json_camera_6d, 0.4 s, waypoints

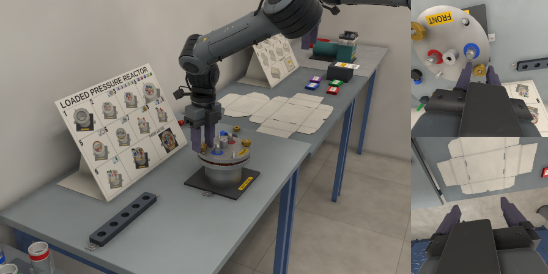R 396 -358 1716, -1 90 43, 46 -38 80, 94. L -8 22 1266, -1 90 43, -76 27 -59, 36. Base. Camera 1510, 1 -90 -43
{"right": {"position": [0.396, -0.358, 1.716], "rotation": [-0.886, -0.208, 0.415, 0.464, -0.377, 0.802], "gripper": 0.094}, "left": {"position": [-0.008, 0.022, 1.266], "rotation": [0.654, 0.333, -0.680, -0.757, 0.273, -0.594], "gripper": 0.036}, "base": [0.000, 0.000, 0.000]}

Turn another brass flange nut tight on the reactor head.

{"right": {"position": [0.396, -0.359, 1.716], "rotation": [-0.886, -0.208, 0.414, 0.463, -0.377, 0.802], "gripper": 0.094}, "left": {"position": [-0.008, 0.022, 1.266], "rotation": [0.997, -0.021, 0.073, 0.075, 0.430, -0.900], "gripper": 0.036}, "base": [0.000, 0.000, 0.000]}
